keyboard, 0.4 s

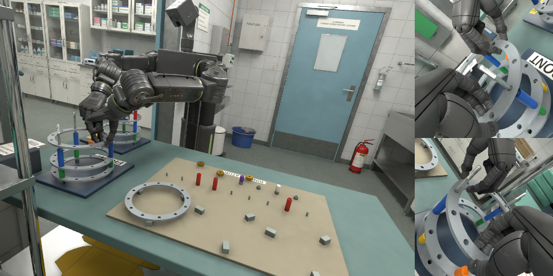R -338 264 729, -8 99 -6, -2 -6 -100, 13, tips 13 25 105, 20 50 106, 6 51 105, -8 36 47, -18 35 43. L -267 263 625, -8 100 -5, 94 6 -33, 13, tips 12 -26 104, 21 -51 105, 5 -53 105, -8 -36 47, -18 -35 43. Base. Camera 400, 4 33 94, 99 -13 0

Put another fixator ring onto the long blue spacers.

R> f4 x12 thumb -2 -12 4 index 2 8 3 middle 1 4 2 L> a1 f3 x13 thumb 0 10 3 index 1 -3 1 middle 0 -6 2
